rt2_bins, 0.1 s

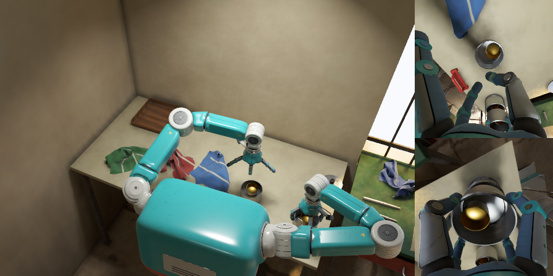R 286 -341 127, 0 -1 -100, -28 96 -1, 92, tips 0 -53 123, 54 0 123, 0 52 123, -52 0 123. L 397 -73 199, 0 0 -100, 98 18 0, 13, tips 0 13 123, 96 0 109, 0 -13 123, -96 0 109. Base. Camera -667 -269 1460, 66 24 -71, 35 -94 0

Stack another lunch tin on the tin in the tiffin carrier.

0 128 128 126 128 128 128 98 128 128 128 128 128 128 128 128 128 128 128 128 128 128 128 128 128 128 230 128 128 128 128 128 128 128 128 128 128 128 128 128 128 128
